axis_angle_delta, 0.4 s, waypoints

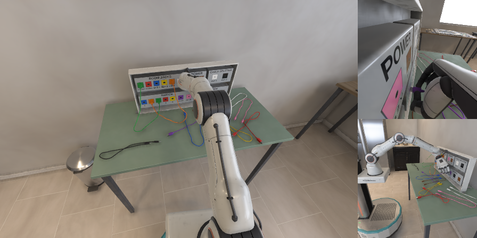R 880 -107 92, 48 -4 -88, -7 -100 0, 1, tips 23 50 153, 26 81 156, 9 64 88, -14 62 79, -32 60 72. Base. Camera 23 149 731, 71 -7 -70, -10 -100 0

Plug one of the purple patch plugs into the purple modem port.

position: 0.3 0.1 0.2; rotation: -0.02 0.01 1.00 4.6; gripper: 0.0; thumb: 0.6 2.5 -1.2; index: 0.5 -2.5 -1.6; middle: 0.0 0.0 0.0; ring: 0.0 0.0 0.0; little: 0.1 0.0 0.0
base: 0.0 0.0 0.0
